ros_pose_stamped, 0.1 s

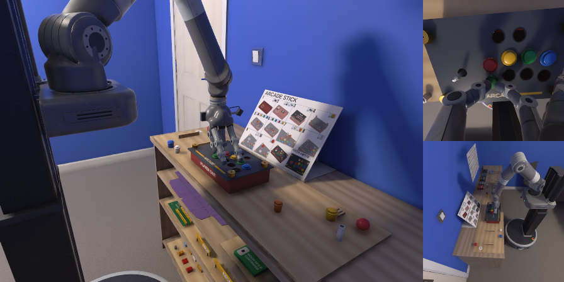R 477 43 101, 0 0 -100, -17 -99 0, 5, tips 0 -16 176, 30 124 158, 0 12 178, -30 124 158. Base. Camera -5 -688 477, 49 79 -36, 85 -53 1
pose: {position: {x: 0.4765, y: 0.0427, z: 0.1006}, orientation: {x: 0.997, y: -0.083, z: -0.001, w: 0.001}}
gripper: {position: 0.0050}
thumb: {thumb_x: 0.0000, thumb_y: -0.0162, thumb_z: 0.1759}
index: {index_x: 0.0303, index_y: 0.1240, index_z: 0.1576}
middle: {middle_x: 0.0000, middle_y: 0.0121, middle_z: 0.1779}
ring: {ring_x: -0.0303, ring_y: 0.1240, ring_z: 0.1576}
base: {forward: 0.0000, left: 0.0000, turn_left: 0.000}

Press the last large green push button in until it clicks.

pose: {position: {x: 0.4757, y: 0.0423, z: 0.0935}, orientation: {x: 0.997, y: -0.083, z: 0.000, w: 0.002}}
gripper: {position: 0.0031}
thumb: {thumb_x: 0.0000, thumb_y: -0.0152, thumb_z: 0.1752}
index: {index_x: 0.0303, index_y: 0.1246, index_z: 0.1561}
middle: {middle_x: 0.0000, middle_y: 0.0119, middle_z: 0.1783}
ring: {ring_x: -0.0303, ring_y: 0.1246, ring_z: 0.1561}
base: {forward: 0.0001, left: 0.0000, turn_left: 0.000}
